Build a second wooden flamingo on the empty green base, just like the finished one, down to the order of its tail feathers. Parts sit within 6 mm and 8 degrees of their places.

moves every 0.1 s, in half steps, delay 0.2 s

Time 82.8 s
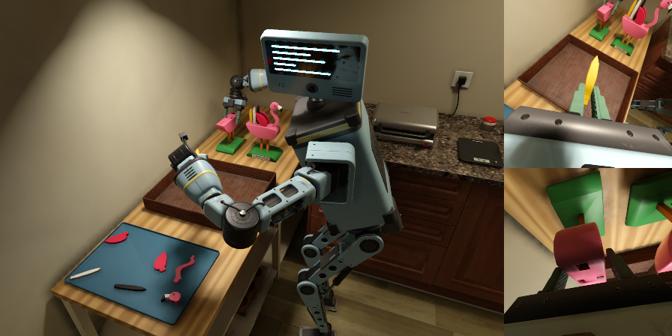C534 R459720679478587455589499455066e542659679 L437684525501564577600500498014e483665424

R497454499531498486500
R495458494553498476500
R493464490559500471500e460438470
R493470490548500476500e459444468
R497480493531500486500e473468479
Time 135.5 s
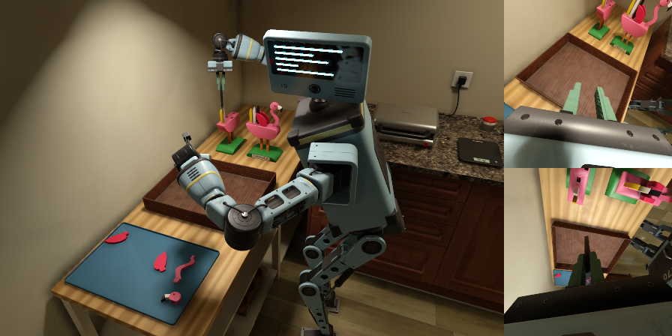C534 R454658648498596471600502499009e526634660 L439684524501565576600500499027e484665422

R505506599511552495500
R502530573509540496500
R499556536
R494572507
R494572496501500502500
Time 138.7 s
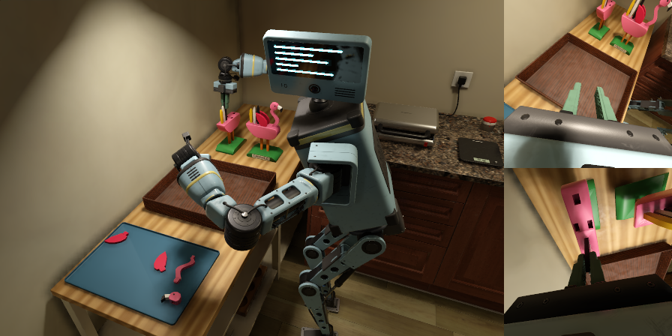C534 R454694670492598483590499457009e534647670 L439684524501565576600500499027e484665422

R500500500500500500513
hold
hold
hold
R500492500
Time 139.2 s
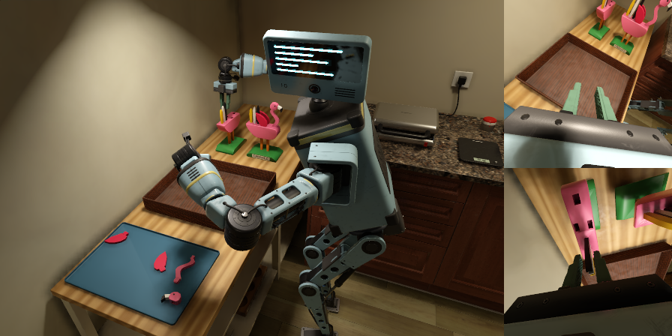C534 R454694670492598483590499457022e534647670 L439684524501565576600500499027e484665422

R500468500
R501444497500498500500
R501428488502492499500
R501430469502482499500
R498446428502470499500
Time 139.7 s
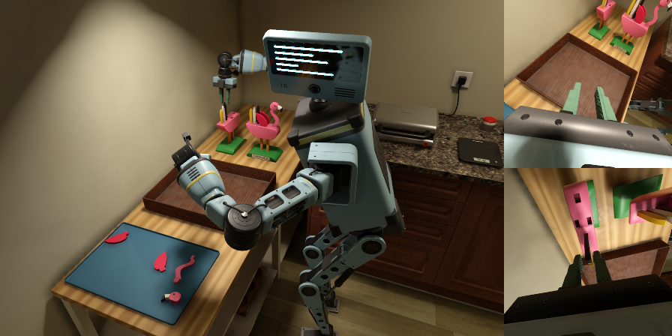C534 R454685670493598483591499458022e533645669 L439684524501565576600500499027e484665422

R497470396502462499500
R498492378502462499500
R498508374500464500500e479490483
R497518372499466498500e474490477
R499522371499468498500
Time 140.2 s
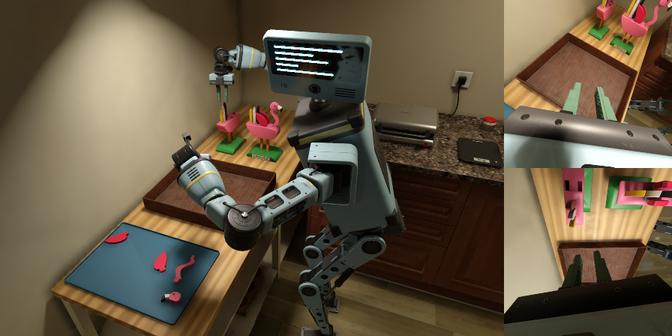C534 R454676643499599483599500489022e528638664 L439684524501565576600500499027e484665422

R499524371497472499500
R499524371498472501500
R499526371498472501500
R496524370498474501500
R497522372497476499500
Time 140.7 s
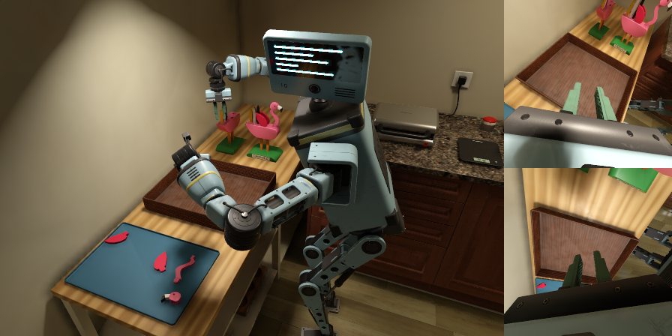C534 R454683608504598483599499517022e518638655 L439684524501565576600500499027e484665422

R498516384497478499500
R498512409498484501500
R500506436498490501500
R499502470
Re499492494
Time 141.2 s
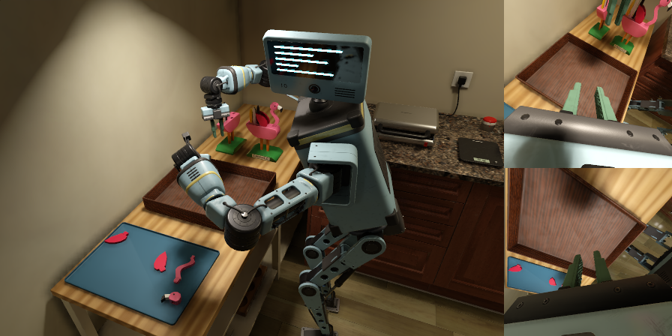C534 R454686582507598483594499533022e508639642 L439684524501565576600500499027e484665422

R501500502500500500500
hold
hold
hold
hold
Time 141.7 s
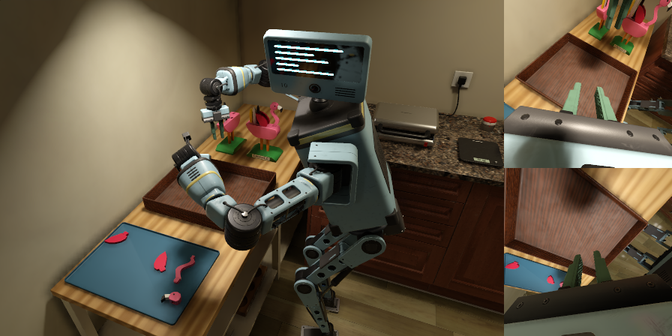C534 R454687580507598483594499534022e507638640 L439684524501565576600500499027e484665422

B500502498
B499506494
B499510490
B499513487
B498517484
B497520481
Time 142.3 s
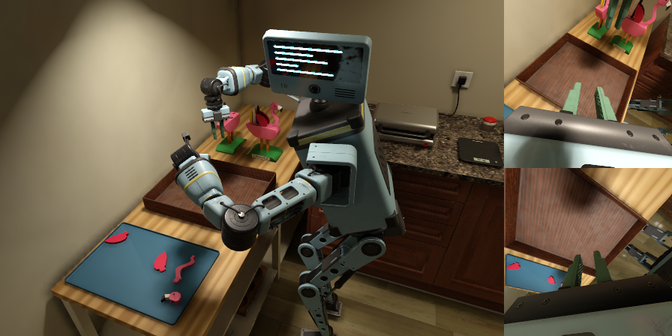C534 R455687580507598482595499532022e509638639 L439684524502565576600500497027e482665422

B497523478
B498526475
B498529472
B497531470
B497533468
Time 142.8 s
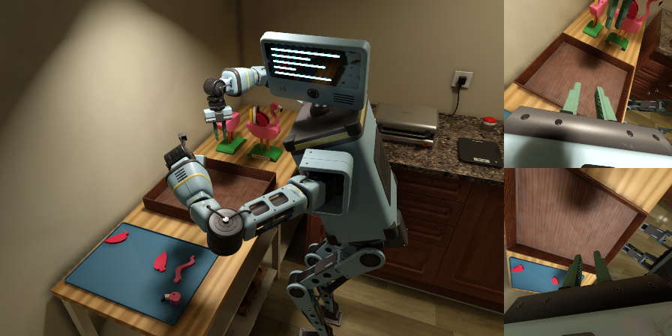C534 R457687577505598482597499523022e517638631 L436684523509565576599500488027e469665417

B497535466
B496537464
B496538463
B497538462
B497539462
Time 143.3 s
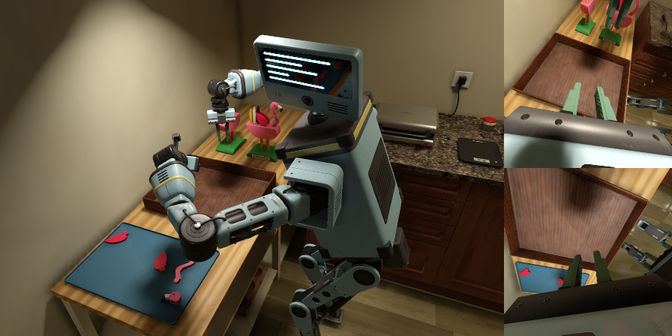C534 R460687574503598481599499512022e525638621 L433684522518565574597500476027e456665413

B496539462
B496539462
B497539462
B497538464
B497536465
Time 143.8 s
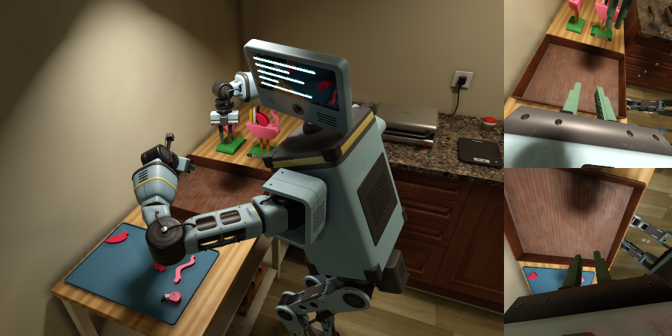C534 R464687569500598481600499497022e534638607 L429684522529565571593500462027e436665411

B497535466
B497533467
B497531470
B497528473
B497525475
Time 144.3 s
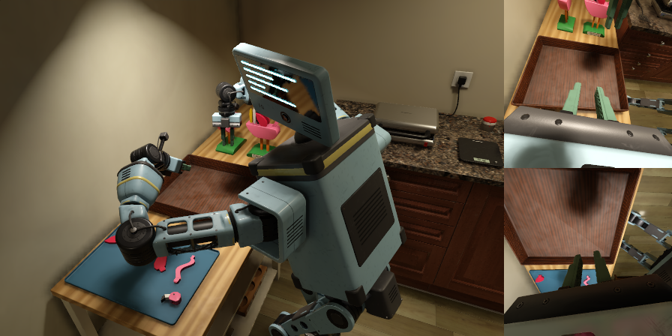C534 R465687564498598481599499485022e540638592 L425684522537565567587500451027e418665411

B497523478
R501500502 B498520481
B498516484
B499513487
B499509491
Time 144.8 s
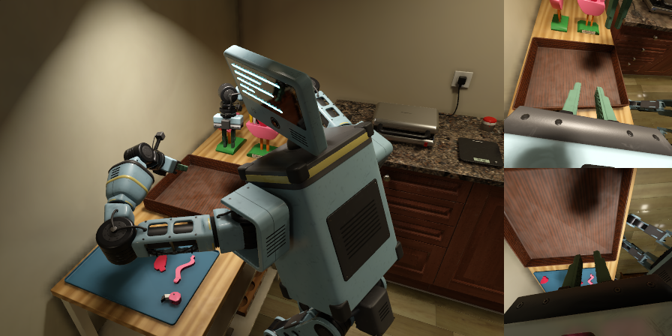C534 R466687560496598482597499476022e544638581 L423684522543564563582500443027e404665413

B499505495
hold
hold
hold
hold
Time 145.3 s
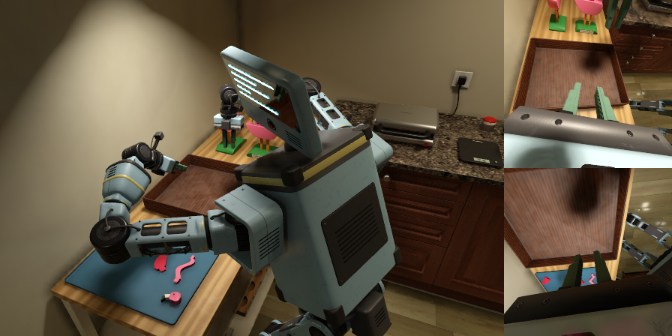C534 R467687560496598482597499474022e545638579 L422684522544565562581500442027e401665413

hold
hold
hold
L479518496495500504511
L455538492490500507500
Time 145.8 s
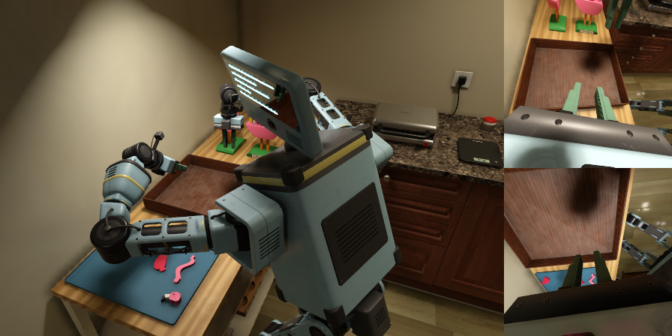C534 R467687560496598482597499474022e545638579 L422684522544565562581500442027e401665413

L429556488483498510500
L410566486478498514500
L400570482475498518500
L399568480472500521500
L399568480470498522500e498492540
